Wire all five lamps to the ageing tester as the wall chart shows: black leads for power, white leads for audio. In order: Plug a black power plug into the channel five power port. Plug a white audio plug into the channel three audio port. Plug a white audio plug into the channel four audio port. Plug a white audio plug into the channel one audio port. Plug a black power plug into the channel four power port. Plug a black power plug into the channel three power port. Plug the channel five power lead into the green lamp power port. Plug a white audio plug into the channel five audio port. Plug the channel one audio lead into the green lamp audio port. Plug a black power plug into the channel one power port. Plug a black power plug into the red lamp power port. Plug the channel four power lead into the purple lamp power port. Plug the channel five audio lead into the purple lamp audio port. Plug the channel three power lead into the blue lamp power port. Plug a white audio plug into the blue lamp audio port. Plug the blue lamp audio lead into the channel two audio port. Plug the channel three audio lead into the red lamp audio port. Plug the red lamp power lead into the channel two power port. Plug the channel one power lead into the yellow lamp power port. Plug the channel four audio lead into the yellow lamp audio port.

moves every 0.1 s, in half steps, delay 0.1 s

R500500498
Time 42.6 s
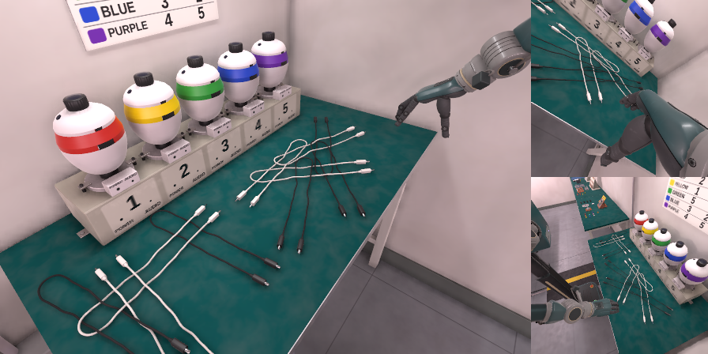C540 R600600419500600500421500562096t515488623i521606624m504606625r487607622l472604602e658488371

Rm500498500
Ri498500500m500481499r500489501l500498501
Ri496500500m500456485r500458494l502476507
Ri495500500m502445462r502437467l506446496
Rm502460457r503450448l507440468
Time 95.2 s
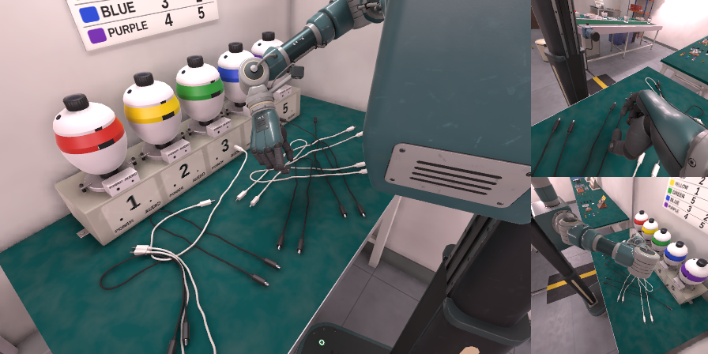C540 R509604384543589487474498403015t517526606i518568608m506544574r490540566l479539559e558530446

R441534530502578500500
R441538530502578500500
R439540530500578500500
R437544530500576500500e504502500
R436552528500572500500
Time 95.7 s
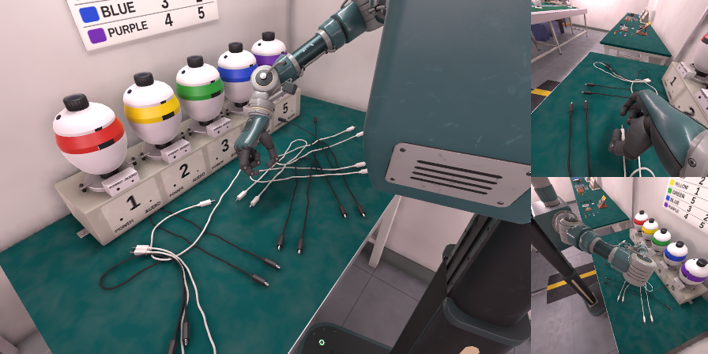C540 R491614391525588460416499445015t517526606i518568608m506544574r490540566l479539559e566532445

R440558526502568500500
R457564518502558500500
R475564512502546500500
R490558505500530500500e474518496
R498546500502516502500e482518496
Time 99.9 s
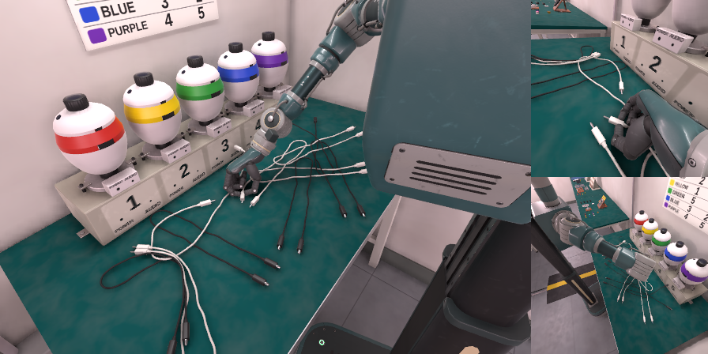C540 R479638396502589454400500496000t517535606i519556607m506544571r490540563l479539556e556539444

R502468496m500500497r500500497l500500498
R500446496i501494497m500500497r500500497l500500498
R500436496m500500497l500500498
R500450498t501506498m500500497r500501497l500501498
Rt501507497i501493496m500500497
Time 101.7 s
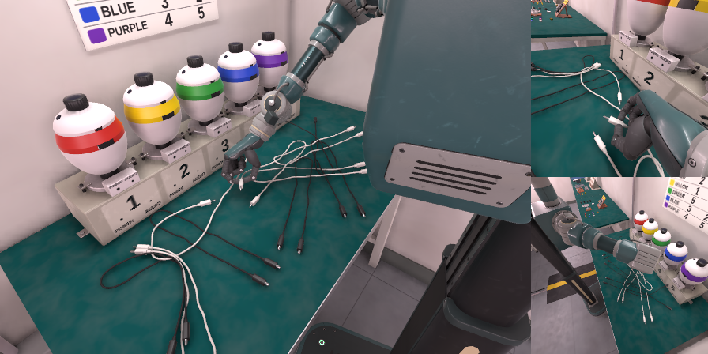C540 R479626395502588453400500496001t517535606i519556608m506545563r490542556l478542551e555527446

R528450493500498500500t501512494i502489493
R553438491500478500500t502512494e564468502
R577446485498456500500t502514493i500487492
R587454486498438500500t504517491i498485490m500500499l501500500
R589460488500432500500t505519489i499483488
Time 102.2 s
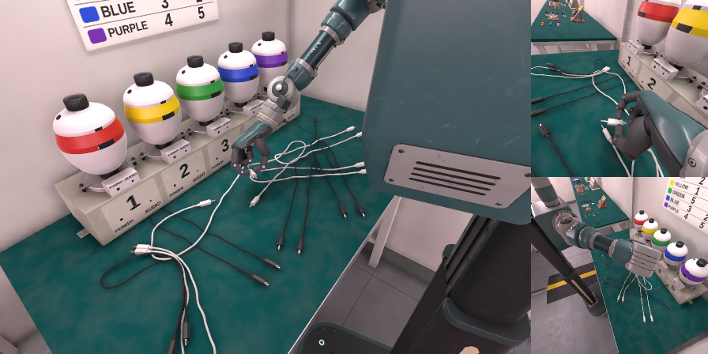C540 R488616394508588454402500482000t516535606i524555608m506545563r490543556l478542551e566522446

R583466486500426500500t505521487i503480485
R579468485500424500500t505522485i505478483
R577472487500424500500t504523484i505478482
R575472489500424500500
R574476495500422500500
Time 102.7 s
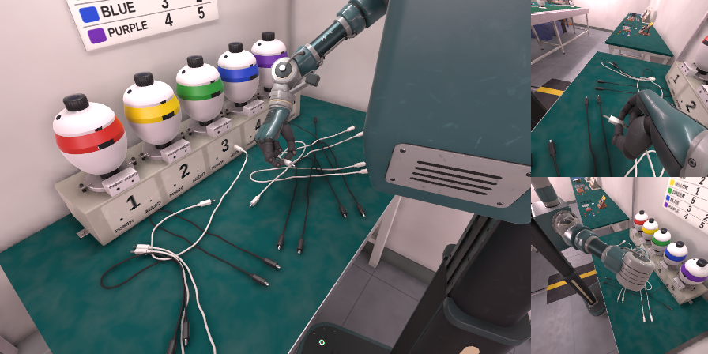C540 R510608392532589467429500429000t517536606i519555608m506545562r490543556l478542551e575522445

R570478501500420498500
R567484512500422498500
R563488524500422498500
R552494537500422500500
R537502549500420500500e466510503
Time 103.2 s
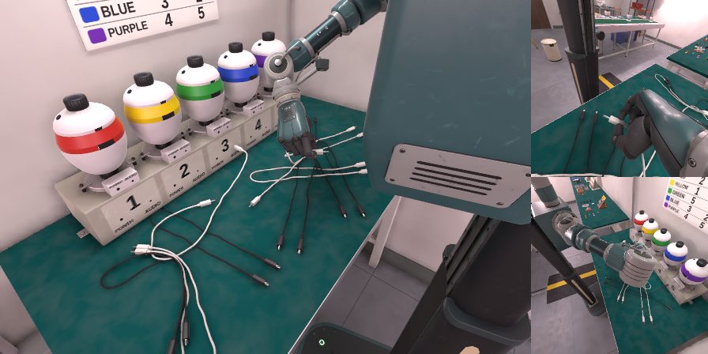C540 R527604395545589494487500401000t517536606i519556608m506545562r490543556l478542551e571521446

R521510556500420500500
R510514561500420498500
R500516560502420498500
R494520561502422500500
R487522559502422500500
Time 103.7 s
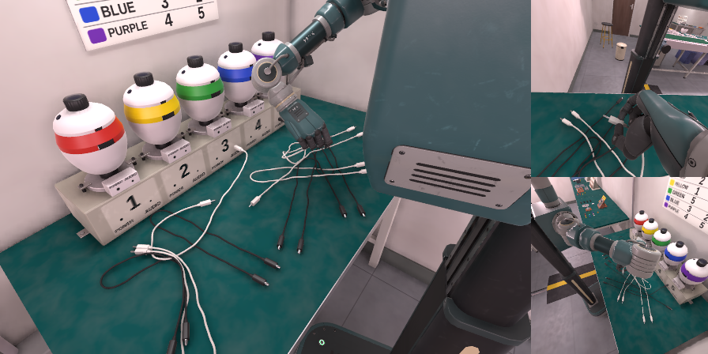C540 R532606410539589523551500414000t517536606i519556608m506545562r490543556l478542551e560523447

R485522560500422500500e451500497
R484522560500420500500
R482522560500422500500
R482524562502422500500
R480526562500422500500
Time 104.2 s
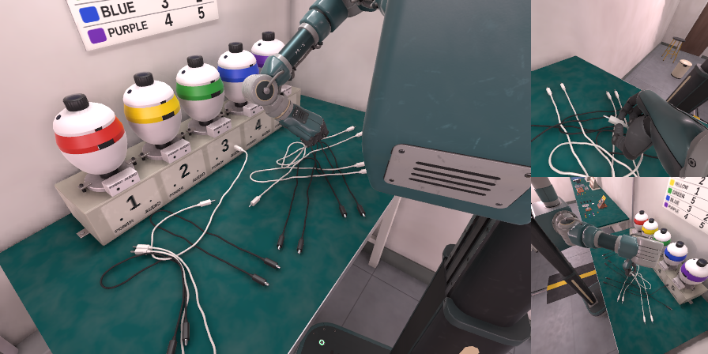C540 R527611427516589542593500464000t517536606i519556608m506545562r490543556l478542551e550523446

R478526564500422502500e520516500
R476528569500424502500e540520502
R477530572500424502500e552522501
R473532575500424500500e562522500
R469534575502428500500e556518499
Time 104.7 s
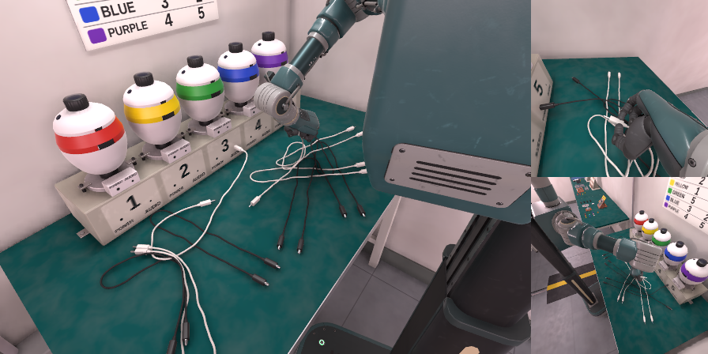C540 R521618444487590543596501528000t517536606i519556608m506545562r490543556l478542551e556526446

R465536574502434502500e544510498
R458536562502442502500e524510498
R456534548500454502500e514516497
R459524536500470502500
R468512527500484500500
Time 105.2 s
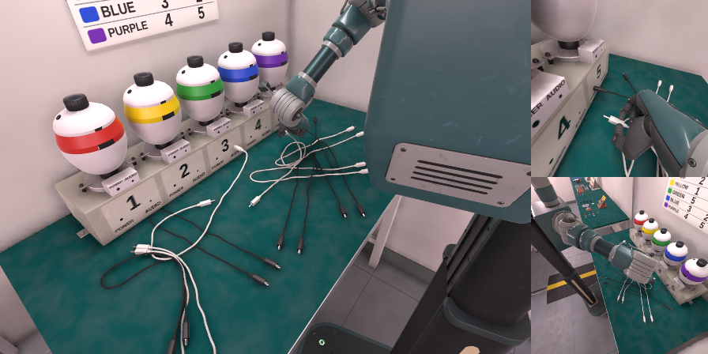C540 R510627460467589531569500572000t517536606i519556608m506545562r490543556l478542551e564530446

R479504514
Rt504519488i505480485r500501499l500500499
Rt503515491i503484488m500501498r500501498l500501498
R502498498502500502500t503511494i503488492
Rm500500499
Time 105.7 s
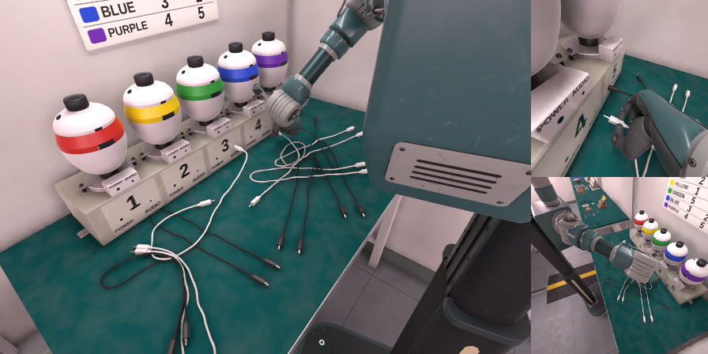C540 R506629464466590528564500577000t517536606i519556608m506545562r490543555l478542550e563530446

Rt502511495m500500501l500499501
hold
hold
hold
R502500498
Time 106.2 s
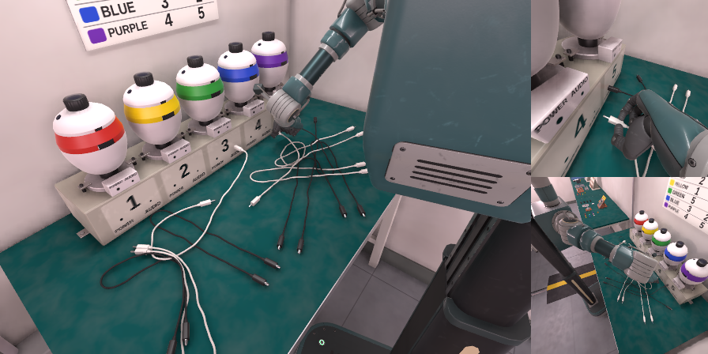C540 R506629464465589529564500577000t518535606i519555608m506546562r490544555l477542550e563531446

Rr500500501
hold
hold
hold
hold
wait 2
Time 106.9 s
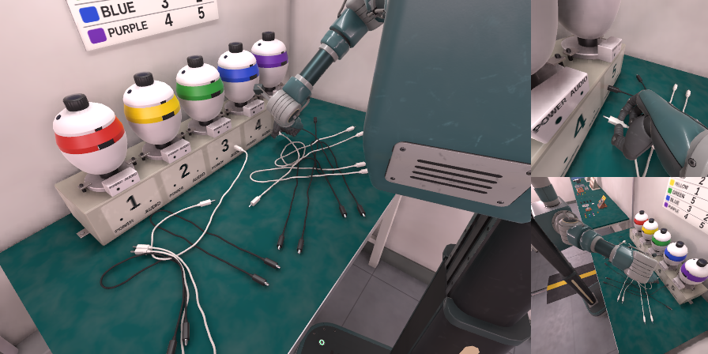C540 R506629464465589529564500577000t517535606i519555608m506546562r490543556l478542551e563531446

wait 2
R491496511493504493500
R482494520489506487500
R478492520491506491500t502512493i503488492m500499501
R487496509t502511494i502489493l501500500
R492498505
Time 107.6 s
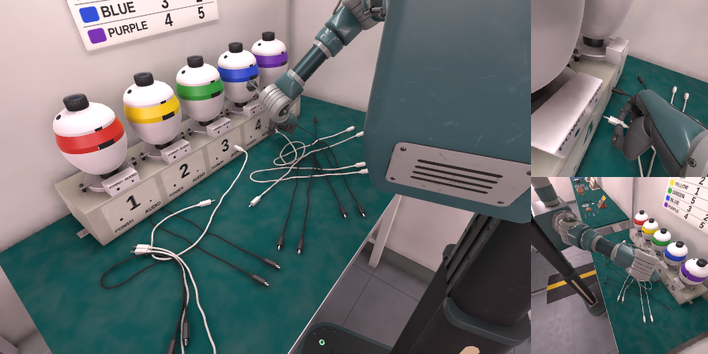C540 R503629467471592525566501575000t517535606i519555608m506545562r490543556l478542551e560530446

R492498505500500500500
R490498503t502512494i499487491
Rt503515492i498485489
Rt504517490i500483487
Rt505519488i504481486
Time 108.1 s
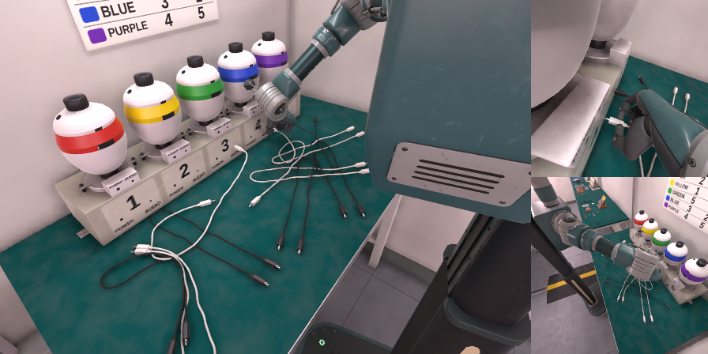C540 R502629468472593525567501574000t517535606i519556608m506545563r490544556l478542551e559530446

Rt505521486i505479484
Rt505523484i505478482
Rt505523485
R496498502t504523485i505478483
R489496507t504523484
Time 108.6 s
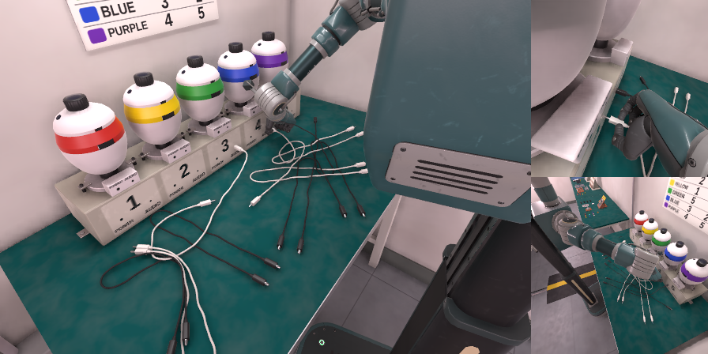C540 R502629468471593525567501574000t517536606i519556608m506545563r490544556l478542551e559530446

R483496510
R481496510
R483496508
R485496507
R485496507
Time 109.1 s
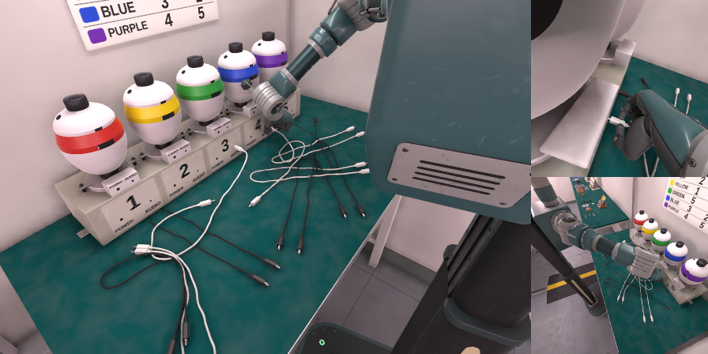C540 R500629469472593525567500574000t515536605i519556609m506545563r490544556l478542551e557531446

R485496507
R486498505
R486496505
hold
hold
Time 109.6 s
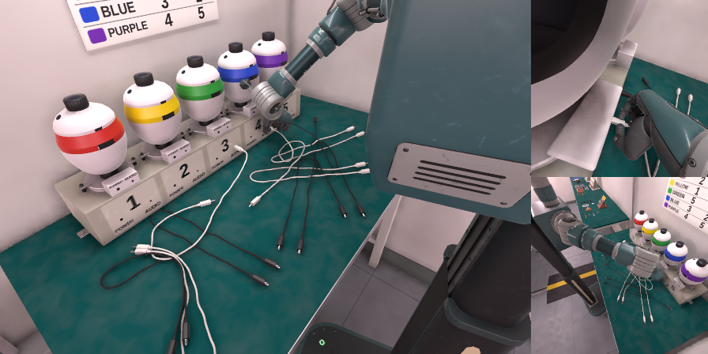C540 R500629470472593525567500574000t515536605i519556609m506545563r490544556l478542551e556531446

R492498501t504518489i504482487
R498498496t501506497i501493496
R499498494t500499500i500500501
Rt500498500i500501500
Rt500498500i500501500
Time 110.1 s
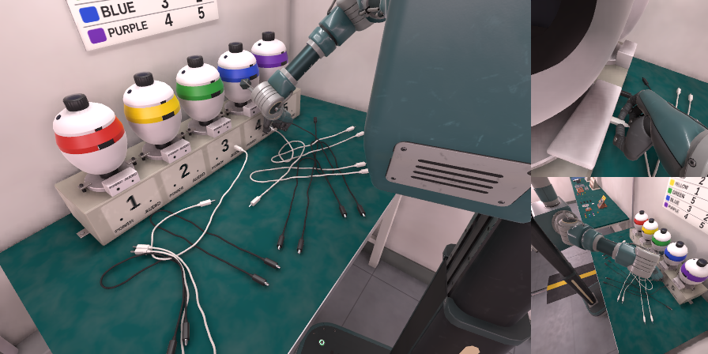C540 R499629470471592525567501574001t515536605i518558609m506545563r490544556l478542551e557531446

R499494494t500497500i500502499
R511474487t500494500i499506499m500500502r500499501l500499501
R526452475t501496501i499507499m500499506r500499502
R554440455500500500500t502498501i500505499r500499505l500499504
R575446439i500501500m500500506r500497505
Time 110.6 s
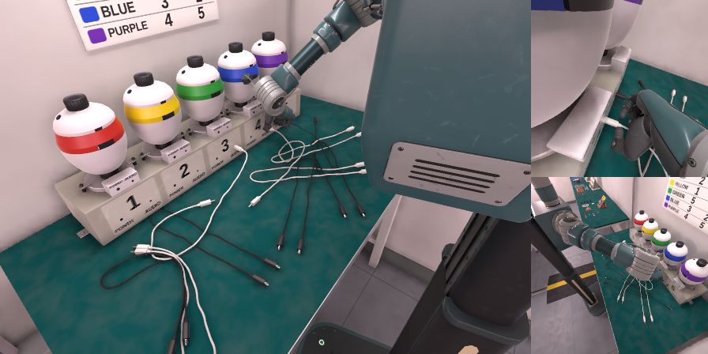C540 R502623467471592525567501574010t515530606i517565608m506544567r490542557l478541552e561529446

R582460434i500499500m500500506r500498506l501499506
R575474439t501500500i500498500r500499505
R558488450l501499504
R539496464m500500501r500500502
R520500480
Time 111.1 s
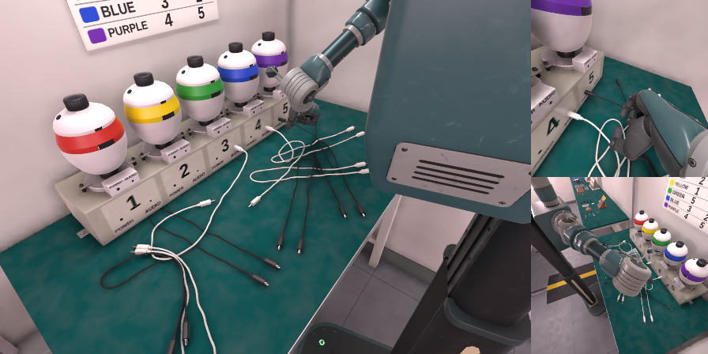C540 R519615453471592525567501575009t517530606i518564608m506544573r490540565l479539559e579525444

hold
hold
R502498498
hold
Rt504501501i500503501m500500502
Rt524514502i498519509m499500514r500499505l500500501
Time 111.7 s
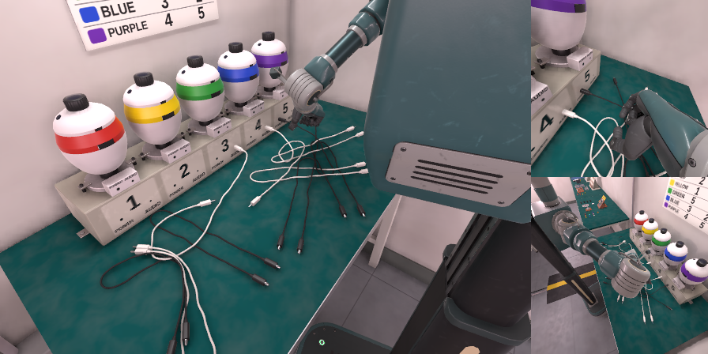C540 R521615452471593525567501574009t517530606i518564608m506543574r490540566l479539559e580525444

Rt542531495i498549507m497529546r498509535l500499513
Rt542547482i504564494m497582543r494551554l493521540
Rt521553470i509551484m499601513r493595530l481564537
Rt497546470m501574485r495588499l480581509
Rt489528480i506509492l485557488
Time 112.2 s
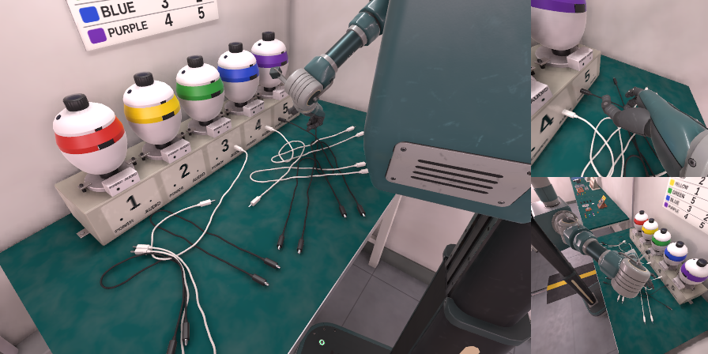C540 R521615452471593525567501574033t568576592i520631608m503618624r484590622l472562601e580525444

Rt492511492i502500501m500506495l497517491
Rt497494506i495478517m499479512r500493504l499502498
Rt494478514i491445527m499432515r502455516l503480511
Rt484464513i493423519m501405481r505414496l512441506
Rt471456502i498434505m503425454r507417459l518428481
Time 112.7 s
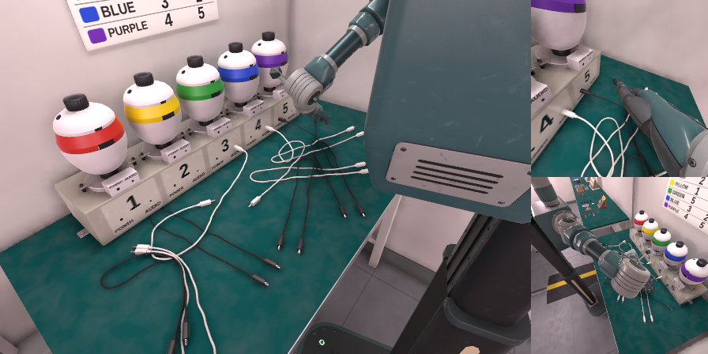C540 R521615452471593525567501574006t556595582i519614620m503618623r483622614l459612595e580525444

Rt473464495i501461496m502467454r505453447l514448457
Ri501487497r502489466l510482464
Rt491489496i500496499
Rt496497497r500500497l501500495
R491498487t497498498i499500500r500500499
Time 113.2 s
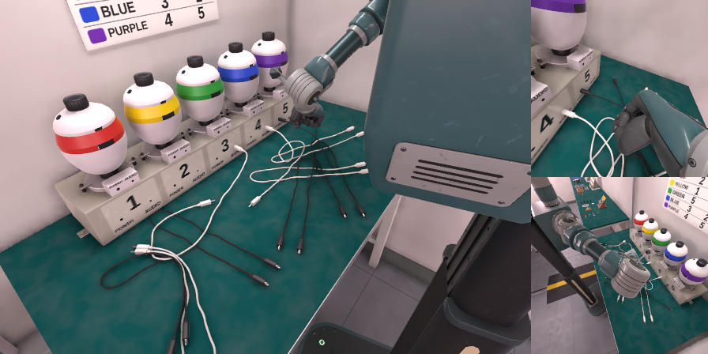C540 R521615452471593525567501574000t524547582i517550625m506543575r490540567l478538562e580525444

R473496468500498500500i500499500
R446496443500496498500e427510513
R424500421498496496500
R409504406498494496500
R404506399498494496500
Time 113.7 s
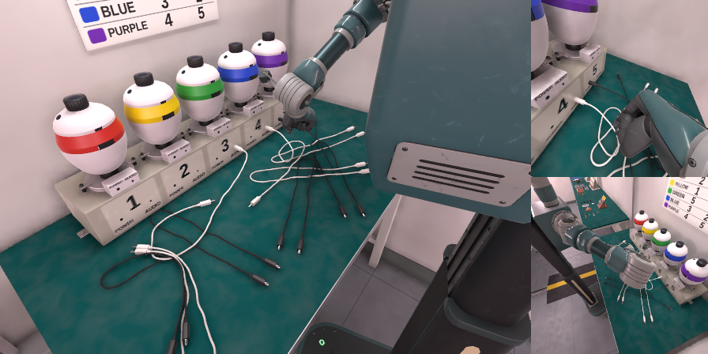C540 R512615442472593524565501576000t521545580i517548625m506543574r490540566l478538559e567527446

R404506395495492494500
R402506393495492492500e358528469
R402508395495490492500
R400508397495490494500
R402508395495488494500e375514435
